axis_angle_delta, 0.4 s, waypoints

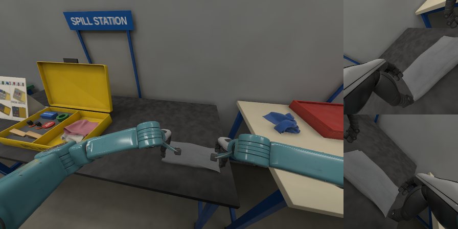R 477 -137 90, -1 0 -100, 100 2 -1, 56, tips 15 11 124, 21 83 126, 4 83 125. L 481 99 90, 0 0 -100, -100 3 0, 57, tips 15 -11 125, 21 -83 126, 4 -83 125. Base. Camera 164 15 531, 79 14 -60, 17 -99 0

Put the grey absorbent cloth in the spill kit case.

right position: 0.1 0.0 0.0; rotation: 0.03 0.00 1.00 12.0; gripper: 6.8; thumb: 0.0 -0.6 0.0; index: 0.0 0.5 0.0; middle: 0.0 0.6 0.0
left position: 1.4 0.0 0.0; rotation: -0.03 -0.01 -1.00 12.2; gripper: 6.8; thumb: 0.0 0.6 -0.1; index: 0.0 -0.5 0.0; middle: 0.0 -0.5 0.0
base: 0.0 0.0 0.0
